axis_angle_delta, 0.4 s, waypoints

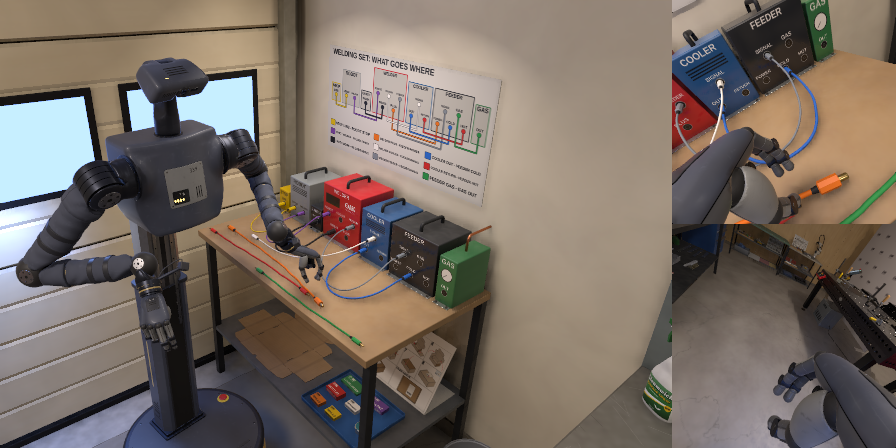R 289 -201 985, 16 10 -98, 86 -50 9, 23, tips 15 28 124, 24 66 126, 6 66 125, -10 41 66, -22 39 60. L 233 400 903, 24 -7 -97, -26 -97 0, 27, tips 15 -26 125, 24 -67 126, 6 -68 125, -10 -41 66, -21 -39 59. Base. Camera 1409 -786 1938, -60 67 -44, 73 68 3

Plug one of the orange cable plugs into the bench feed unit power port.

right position: 0.1 0.0 0.0; gripper: 2.3; thumb: 0.0 0.0 0.0; index: 0.0 0.0 0.0; middle: 0.0 0.0 0.0; ring: 0.0 0.0 -0.1; little: 0.0 0.0 0.0
left position: 3.1 -0.9 -2.4; rotation: 0.61 0.69 -0.39 4.0; gripper: 2.6; thumb: 0.0 0.0 0.0; index: 0.0 0.0 0.0; middle: 0.0 0.0 0.1; ring: 0.0 0.0 0.0; little: 0.0 0.0 0.0
base: 0.0 0.0 0.0
